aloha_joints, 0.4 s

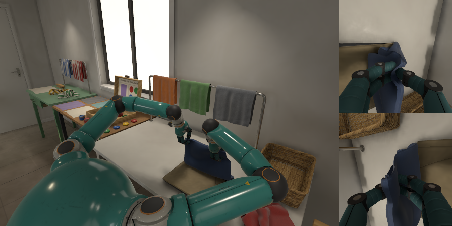R joints 116 70 -67 108 -106 86 67, 610 -180 167, 52 -2 -85, -85 3 -52, 2, tips 0 -10 143, 12 9 144, -12 9 145. L joints 138 48 -89 94 -98 77 76, 613 17 182, 52 -1 -85, 85 -4 52, 0, tips 0 8 142, 12 -7 144, -12 -8 145. Torso joints 360. Base. Camera -150 -476 695, 72 59 -36, 63 -78 0
[2.412, 0.829, -1.547, 1.640, -1.703, 1.347, 1.329, 0.00, 0.000, 0.008, 0.142, 0.012, -0.007, 0.144, -0.012, -0.008, 0.145, 2.027, 1.220, -1.161, 1.882, -1.853, 1.492, 1.176, 0.02, 0.000, -0.010, 0.143, 0.012, 0.009, 0.144, -0.012, 0.009, 0.145, 0.360, 0.000, 0.000, 0.000]

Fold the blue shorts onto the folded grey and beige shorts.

[2.401, 0.853, -1.561, 1.741, -1.742, 1.332, 1.418, 0.00, 0.000, -0.015, 0.128, 0.012, 0.014, 0.134, -0.012, 0.012, 0.134, 1.905, 1.215, -1.038, 1.958, -1.917, 1.549, 1.207, 0.00, 0.000, 0.017, 0.127, 0.012, -0.011, 0.135, -0.012, -0.011, 0.134, 0.360, 0.000, 0.000, 0.000]
